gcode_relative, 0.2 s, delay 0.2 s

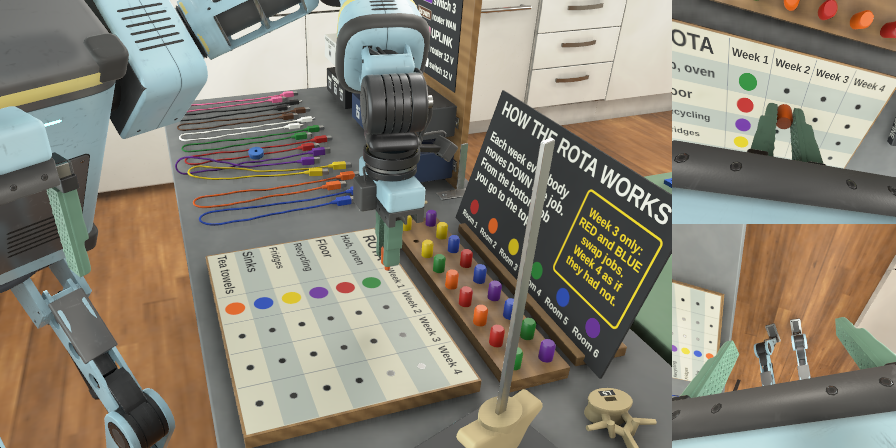R 492 -109 1043, 0 0 -100, 0 -100 0, 110. L 483 352 853, 0 0 -100, 87 -49 0, 16. Base. Camera 917 -196 1307, -60 62 -51, 72 69 -1

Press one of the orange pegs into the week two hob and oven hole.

T2 G91 G1 X1.6 Y-2.0 Z-16.5 A0.0 B0.0 C0.0 S0.0
